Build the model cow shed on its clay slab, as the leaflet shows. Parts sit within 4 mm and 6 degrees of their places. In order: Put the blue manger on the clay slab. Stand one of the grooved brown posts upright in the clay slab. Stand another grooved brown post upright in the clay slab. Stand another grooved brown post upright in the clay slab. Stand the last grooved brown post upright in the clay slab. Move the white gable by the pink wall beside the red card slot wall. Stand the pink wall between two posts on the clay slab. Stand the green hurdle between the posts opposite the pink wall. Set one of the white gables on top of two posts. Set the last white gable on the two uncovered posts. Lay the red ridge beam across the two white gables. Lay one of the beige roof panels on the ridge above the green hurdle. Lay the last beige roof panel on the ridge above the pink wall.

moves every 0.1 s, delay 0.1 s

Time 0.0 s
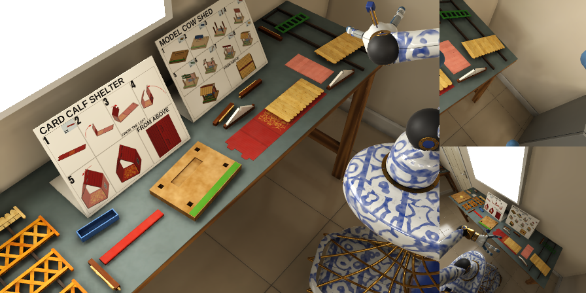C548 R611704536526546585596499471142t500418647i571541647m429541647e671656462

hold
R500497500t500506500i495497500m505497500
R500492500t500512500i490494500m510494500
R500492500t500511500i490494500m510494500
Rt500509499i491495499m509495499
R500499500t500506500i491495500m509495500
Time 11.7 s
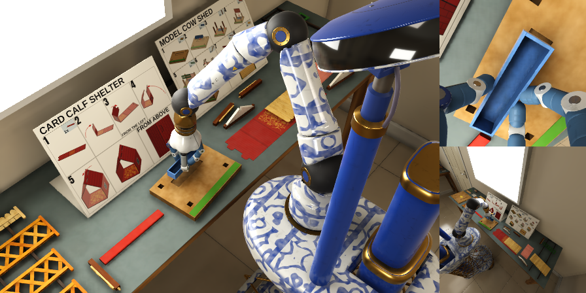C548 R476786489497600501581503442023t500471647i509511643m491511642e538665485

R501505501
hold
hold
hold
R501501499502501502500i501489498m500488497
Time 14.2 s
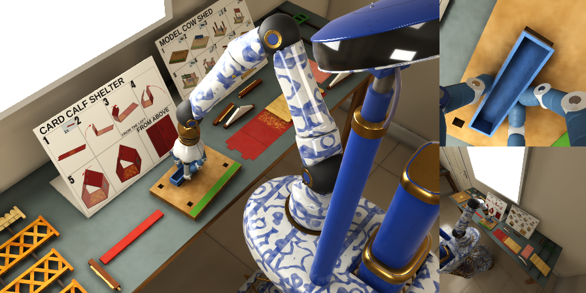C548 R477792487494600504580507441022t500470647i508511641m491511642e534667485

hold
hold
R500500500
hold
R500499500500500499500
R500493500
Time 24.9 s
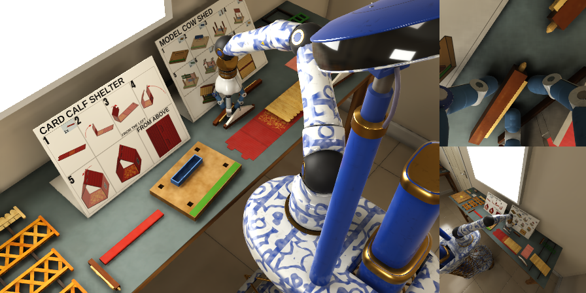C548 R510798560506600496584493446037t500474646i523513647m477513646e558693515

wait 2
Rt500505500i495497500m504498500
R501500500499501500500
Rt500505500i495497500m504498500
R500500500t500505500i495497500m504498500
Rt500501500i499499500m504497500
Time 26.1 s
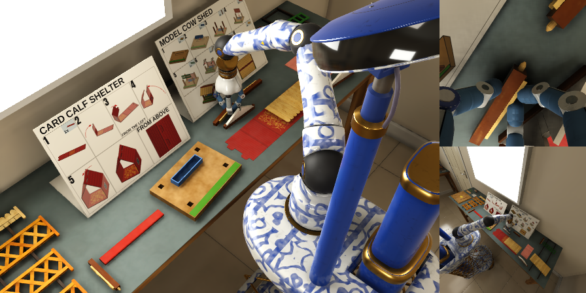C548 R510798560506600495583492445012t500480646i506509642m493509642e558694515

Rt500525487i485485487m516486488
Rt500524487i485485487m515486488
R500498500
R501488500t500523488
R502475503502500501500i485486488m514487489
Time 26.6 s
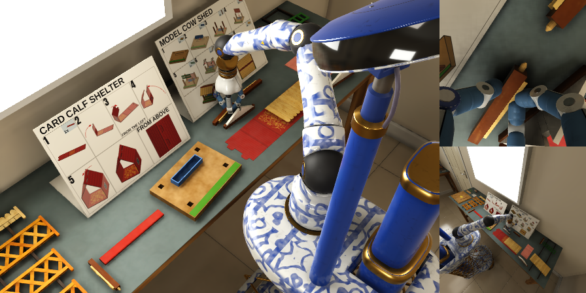C548 R510798560506600495583492445011t500480646i505509642m494509642e558694515

R507464513506500503500i486486488
R515460524511500505500t500522489
R526462533514500505500t500521489i487487489m513488490
R534468537516500503500t500520490i488487490m512488491
R541474537517501500500
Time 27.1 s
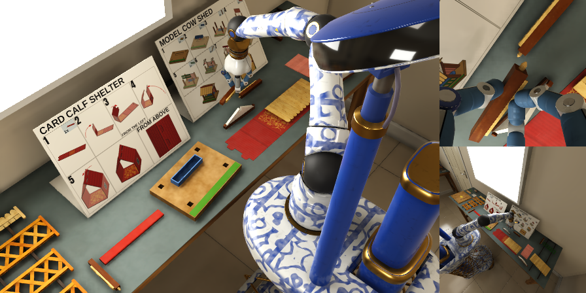C548 R518779571500599512583507445010t500481646i504509642m494509642e565683509

R546477534517501497500t500519490i489488491m511489491
R547480529516502495500t500519491m511489492
R544484524516503493500i490488492m510489492
R535488518513503493500t500518491
R525492512509502494500
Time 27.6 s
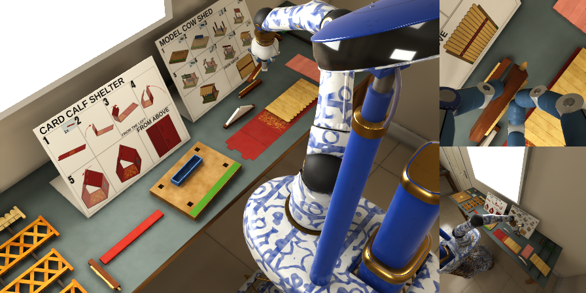C548 R541769587508592540582517446011t500481646i505509642m494509642e573674500

R514496506505501496500t500517492i491489492m509490493
Rt500516492m508490493
Ri492489493
hold
Rt500516493m508490494
hold
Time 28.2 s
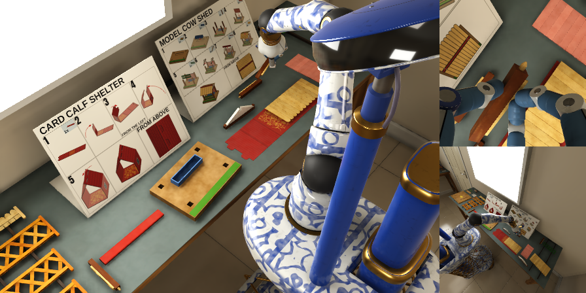C548 R546767590512589545582516446011t500481646i505509642m493509642e572672498

R500501500
hold
Rt500514493i494490494m507491494
Rt500513494m506491495
Ri495491495m505492495
hold
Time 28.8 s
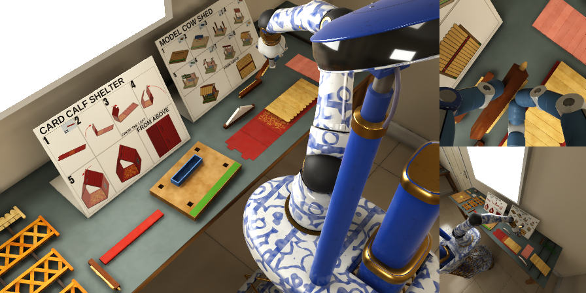C548 R546768590512589545582516446011t500481646i505509643m493509643e572672498

B500501500
B500505500
B500510500
B500515500
B500520500
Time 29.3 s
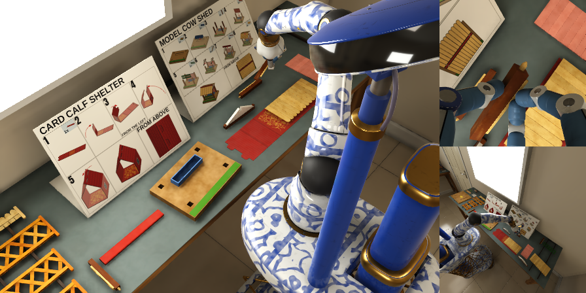C548 R544768588512589545582516446011t500481646i505509643m493509643e571672497

B501526499
B501531499
B501535499
B500539500
B500543500
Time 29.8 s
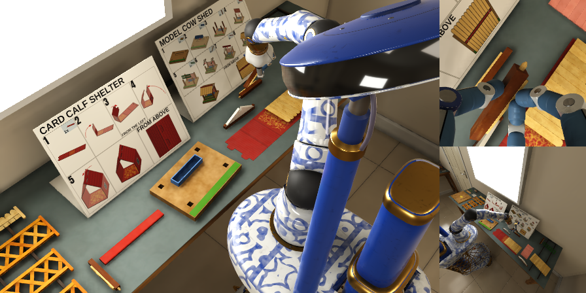C548 R534768577512589545582516446011t500481646i505509643m493509643e561672487

B500547500
B501551499
B501554499
B501557499
B501560499
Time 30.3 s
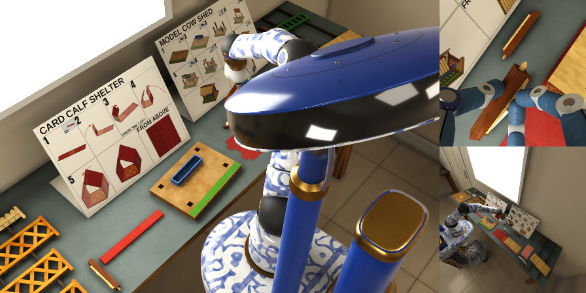C548 R517768558512589545582516445011t500481646i505509643m493509643e544672468

B501562499
B501563499
B501564499
B501565499
B500565499
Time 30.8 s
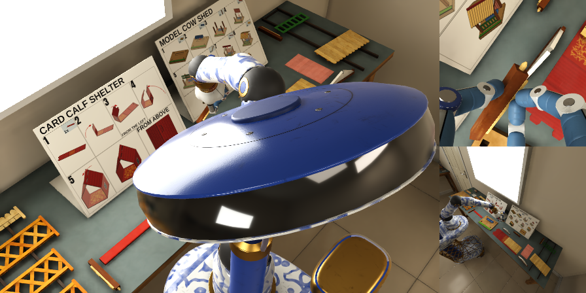C548 R495768534513589545582516445011t500481646i505509643m493509643e522672445

B500565499
B501564499
B501564499
B501562499
B501560499
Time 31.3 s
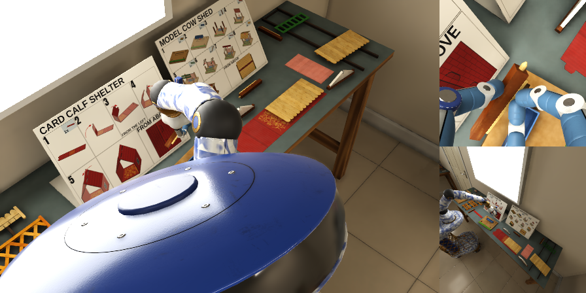C548 R472768509513589545582516445011t500481646i505509643m493509643e499672420

B501557499
B501555499
B501552500
B500549500
B500545499
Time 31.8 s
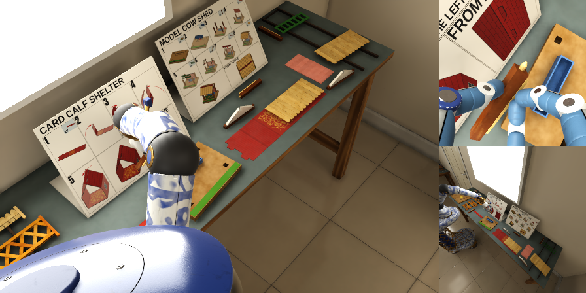C548 R452768488513589545582516445011t500481646i505509643m493509643e479672398

B501541499
B501536500
B500531500
B500527499
B500522499
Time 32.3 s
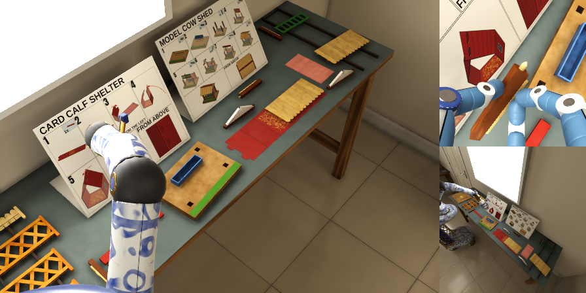C548 R440768474513589545582516444011t500481646i505509643m493509643e465672383

B500517500
B500511500
B500506500
hold
hold
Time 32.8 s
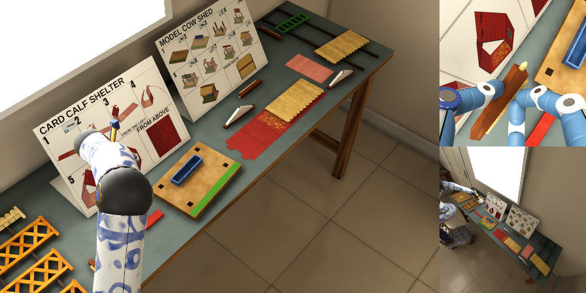C548 R435768469513589545582516444011t500481646i505509643m493509643e459672378

hold
hold
R509497503504501497500
R520494507508502494500
R530493510512504489500
R538492511515507485500
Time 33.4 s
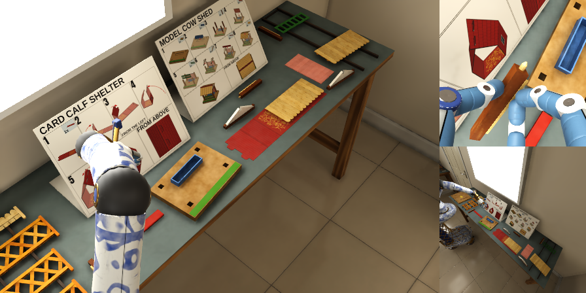C548 R439767471517585549581516444011t500481646i505509643m493509643e458671376

R544493511518509481500
R547494510520511477500
R547496509521512475500e480516516
R544498507521513474500e484525524
R543501505520514475500
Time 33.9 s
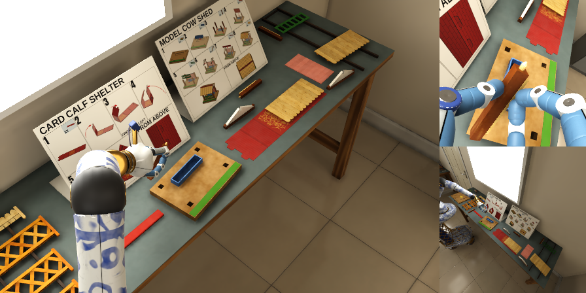C548 R463763476552556565576506435011t500481646i505509643m493509643e448672378

R541504504519515475500
R537509502516514478500
R530513500513512482500
R521517498510508487500
R514518498506505491500
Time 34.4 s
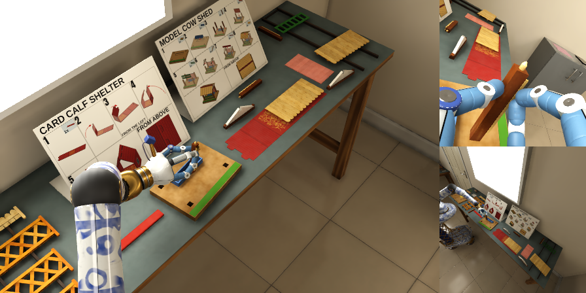C548 R484764478580510560560500420011t500481646i505509643m493509643e441692393

R507512499503503495500
hold
hold
hold
hold
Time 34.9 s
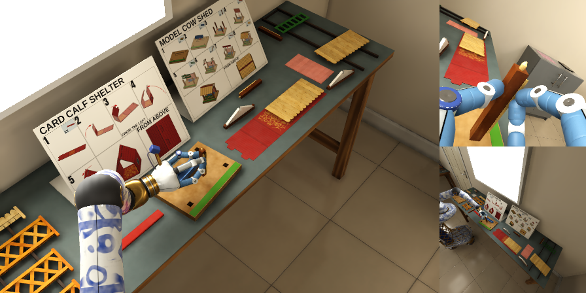C548 R488769477583500556556500417011t500481646i505509643m493509643e440701397

R501502500500502500500
R501504501499504500500
R501505501499506500500
R501504501499506501500
R501504501499505501500
R501504501499505500500
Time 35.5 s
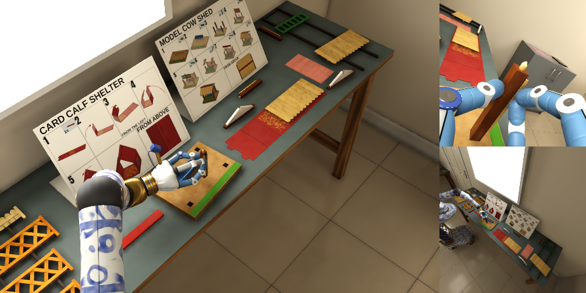C548 R488771478587501550550499413011t500481646i505509643m493509643e440704398

R501504501499505500500
R501505501499505500500
R501504500
R500504500500501500500
R500504500
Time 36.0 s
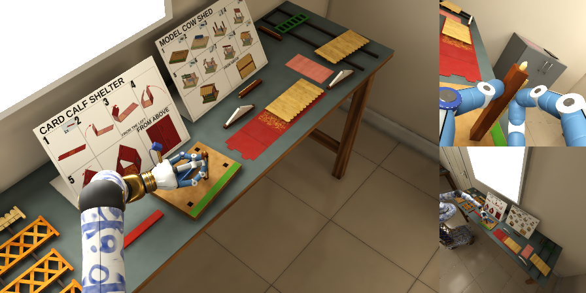C548 R489773478590501543543498410011t500481646i505509643m493509643e440709400

R500504500
R500505500
R500505500
R500506500
R500500500
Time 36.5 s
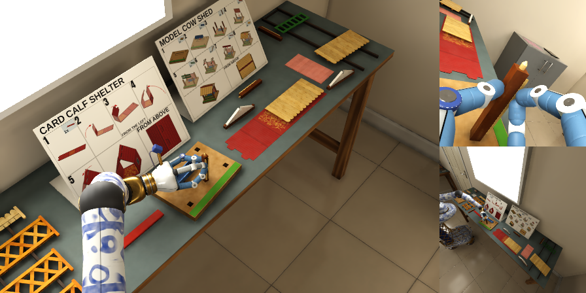C548 R489775478590501543543498410011t500481646i505509643m493509642e440711400

Ri493490494m506491495
hold
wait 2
R500499500
Ri493492494m506493495
Rt500508496i499495498m501496498
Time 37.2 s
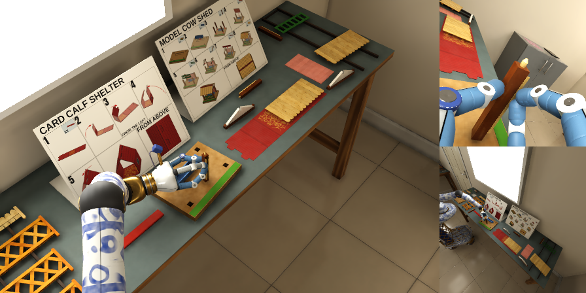C548 R489775478590502543543498410012t500482646i506509643m493510643e440711400

Rt500499499i509501502m492501502
Rt500493501i515505504m486504504
Rt500492502i516505504m486504504
Rt500493501i511502502m490502502
Rt500498500m496500501
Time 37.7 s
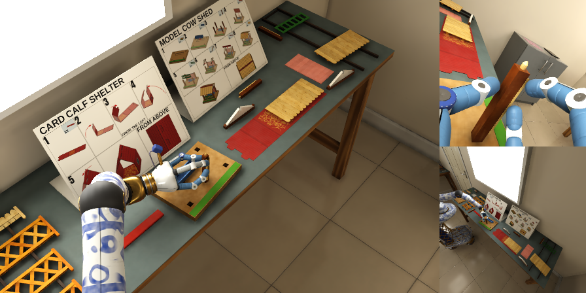C548 R489775478590502543543498410033t500475647i520514647m480513646e440711400

Ri501499500
R499500499t500498500i502501500m498501500
R494500496500497500500t500498500i501501500
R491499494500493500500
R495498494501487500500
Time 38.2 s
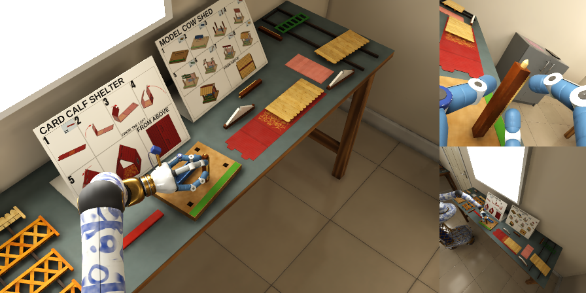C548 R487776477589502545545498411039t500472647i524514647m476514647e439710400

R501499495501481500500
R505499494501475500500
R507499493501471500500
R509499493501468500500
R509499495501467500500e527489497
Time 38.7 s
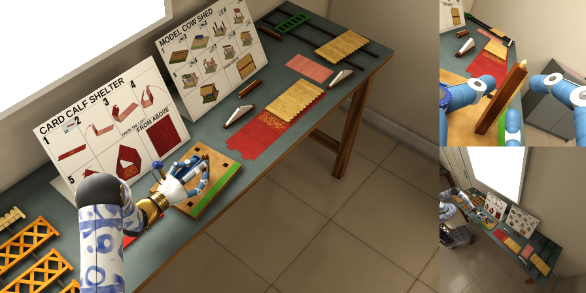C548 R488775475564501577577499436040t500472647i524514647m476514647e441699397

R510499496500467500500
R511498498500467500500
R511498500500466500500
R511499501500466500500
R511499501500466499500
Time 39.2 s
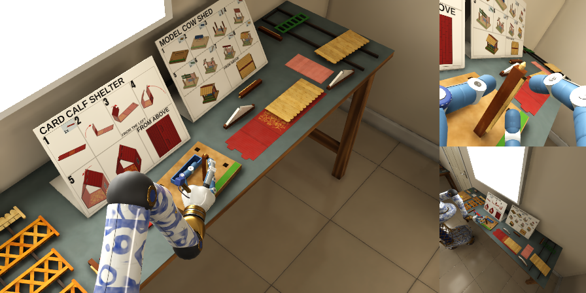C548 R491775474511502599599501489040t500472647i524514647m476514647e457697396

R511498502500466499500
R511498504500467499500
R510498505500469499500
R508499504500473499500
R506499503500478499500
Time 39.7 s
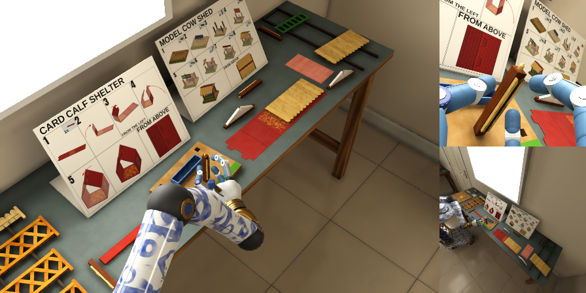C548 R495774475456503590590501544040t500472647i524514647m476514647e475707396

R504499503500485499500
R503499502500490499500
R501499501
R500500500501498500500
hold
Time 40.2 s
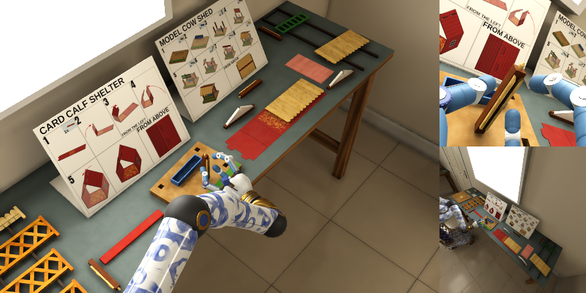C548 R496774476438504578579500562040t500472647i524514647m476514647e483716395

R500499500500500500500
R500499501500500500500
R499500503500496500500
R498501506499491500500
R497501508499487500500
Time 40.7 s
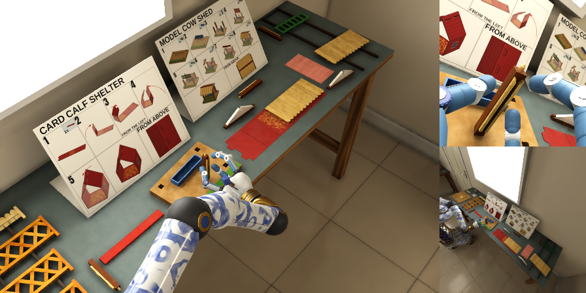C548 R495774477435504576576500565040t500472647i524514647m476514647e484718395

R495500509499486500500t500503500i497498500m503498500
R496501508500488500500t500509500i492495500m508496500
R497500506500491500500t500512500i489494500m511494500
R499500502500495500500t500502499i498498499m502499499
Rt500508497i489494495m510494495
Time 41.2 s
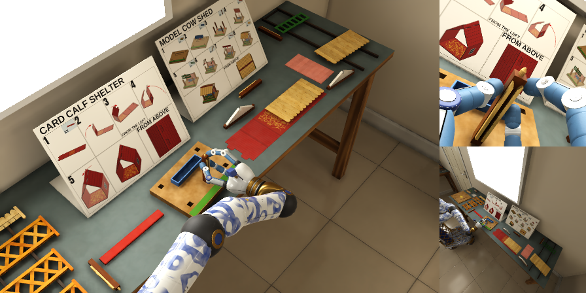C548 R493775480420504560560501580022t500481647i516510647m483510647e491732393

R500500500t500516492i480488488m520488488
Rt500523488i473484481m527484482
Rt500522488i481485486m519486486
Rt500523487i483486486m517487487
Rt500522488
hold
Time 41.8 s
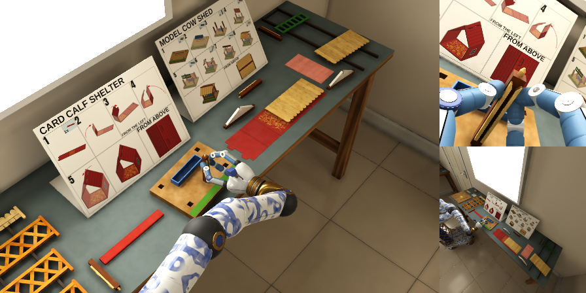C548 R493775480420504560560501580007t500483646i505507642m494507642e491733393

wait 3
R500490500500501500500
R499480501500504500500
R497476502500511500500
R495479505500518500500e469449507
R492480511500525500500e461447505
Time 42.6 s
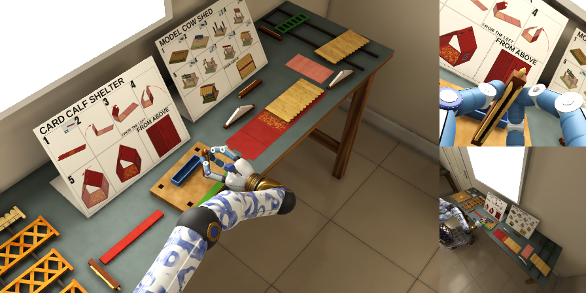C548 R493769481425504566566501575007t500483646i505507642m494507642e487723395

R490482516499529500500e457449501
R488486520499531500500
R487490523499532500500
R486493525499533500500
R486496526500533500500
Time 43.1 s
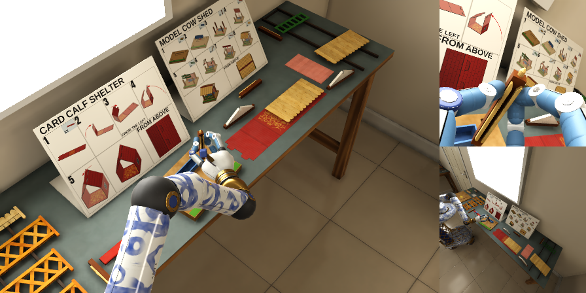C548 R490760490467505594594501533007t500483646i505507642m495507642e466699395

R486498526500534500500e452492500
R487501527500534500500e449502502
R487506525500533500500e450514504
R489511523500532500500
R491514517500528501500
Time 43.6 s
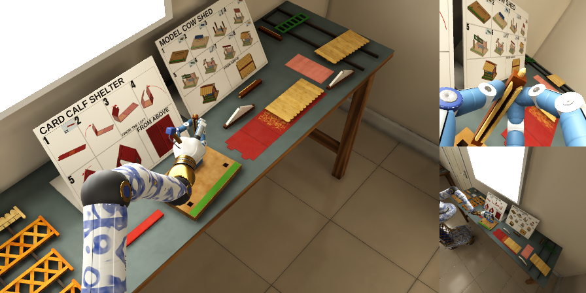C548 R485760504524504597597500476007t500483646i505507642m495507642e443696395

R492516511500523501500
R496515506501517500500
R498513503501512500500
R499508501500507500500
hold
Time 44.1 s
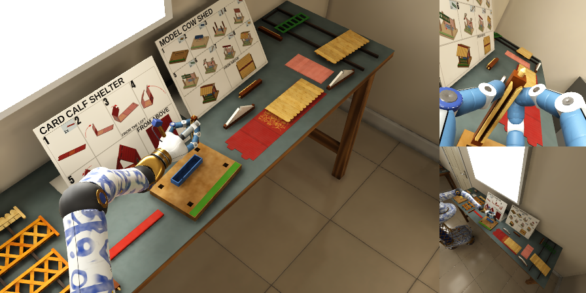C548 R483767509557504582582500443007t500483646i505507642m495507642e430710398

hold
hold
R500501501
R501503501501499500500
R501505500
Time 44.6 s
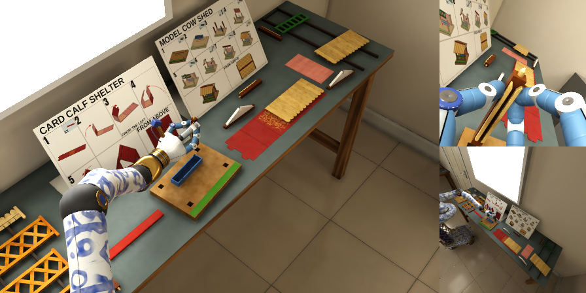C548 R483768509559504581581500441007t500483646i505507642m495507642e430711399

R501505500501499500500
R501505500
R501505500500499500500
R501506500501498500500
R501506500
